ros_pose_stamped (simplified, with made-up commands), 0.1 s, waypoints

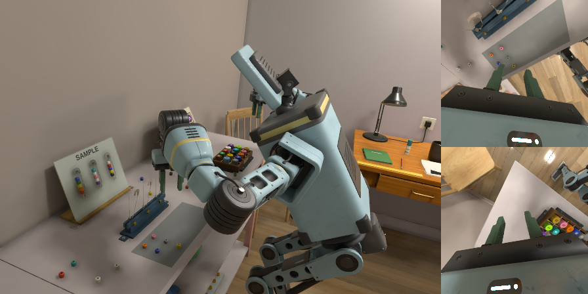R 380 -508 183, 0 0 -100, -70 72 0, 42. L 381 420 180, 0 0 -100, -70 -71 0, 42. Base. Camera -43 1178 677, 32 -87 -38, -92 -37 8
right_pose: {position: {x: 0.3803, y: -0.5077, z: 0.1828}, orientation: {x: 0.376, y: -0.927, z: 0.000, w: 0.000}}
right_gripper: {position: 0.0422}
left_pose: {position: {x: 0.3808, y: 0.4195, z: 0.1802}, orientation: {x: -0.925, y: 0.381, z: -0.001, w: 0.002}}
left_gripper: {position: 0.0423}
base: {forward: 0.0000, left: 0.0000, turn_left: 0.000}

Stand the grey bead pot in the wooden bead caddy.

right_pose: {position: {x: 0.3797, y: -0.5094, z: 0.1796}, orientation: {x: 0.377, y: -0.926, z: 0.002, w: 0.001}}
left_pose: {position: {x: 0.3816, y: 0.4196, z: 0.1793}, orientation: {x: -0.925, y: 0.381, z: -0.001, w: 0.002}}
base: {forward: 0.0000, left: -0.0001, turn_left: 0.000}
